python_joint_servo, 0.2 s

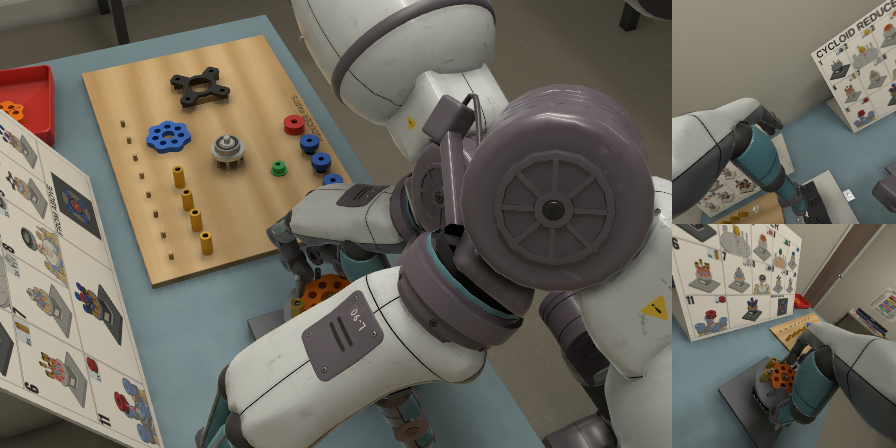R joints 149 11 -111 113 91 -105 161, 624 33 889, 5 -4 -100, 42 -91 6, 29, tips 25 25 134, 25 92 136, 9 56 79. L joints 111 56 -48 115 65 -97 47, 734 276 1047, 0 0 -100, -100 0 0, 119, tips 22 14 152, 30 -130 154, 6 -130 154. Torso joints 284. Camera 824 529 1538, -27 -65 -72, -93 37 1
right.servo_j([2.599, 0.199, -1.937, 1.973, 1.587, -1.834, 2.807])
right.gripper.move(0.029)
right.move_thumb(0.025, 0.025, 0.134)
right.move_index(0.025, 0.092, 0.136)
right.move_middle(0.009, 0.056, 0.079)
left.servo_j([1.943, 0.983, -0.832, 2.005, 1.132, -1.695, 0.814])
left.gripper.move(0.119)
left.move_thumb(0.022, 0.014, 0.152)
left.move_index(0.030, -0.130, 0.154)
left.move_middle(0.006, -0.130, 0.154)
torso.move(0.284)

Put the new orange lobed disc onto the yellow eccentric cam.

right.servo_j([2.605, 0.201, -1.932, 1.972, 1.595, -1.839, 2.809])
right.gripper.move(0.030)
right.move_thumb(0.025, 0.024, 0.134)
right.move_index(0.024, 0.092, 0.137)
right.move_middle(0.009, 0.056, 0.080)
left.servo_j([1.944, 0.983, -0.832, 2.005, 1.132, -1.696, 0.815])
